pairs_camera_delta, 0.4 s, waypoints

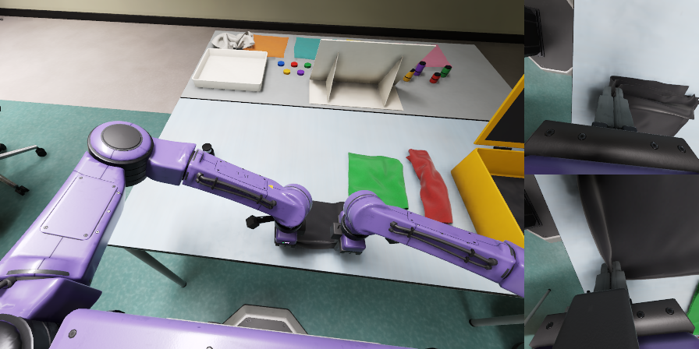R 222 202 661, 0 58 81, 11 -81 58, 6. L 62 187 671, 0 59 81, 11 -80 58, 5. Base. Head 6 54. Camera 684, 0 -58 -81

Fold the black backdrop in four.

R: position x=+0 y=+6 z=+1 rotation rx=+0.1 ry=+0.1 rz=+0.5 grip=-4 | L: position x=+0 y=+6 z=+1 grip=+1 | base forward=+0 left=+0 turn_left=+0.0 | head pan=+0.0 tilt=+0.1
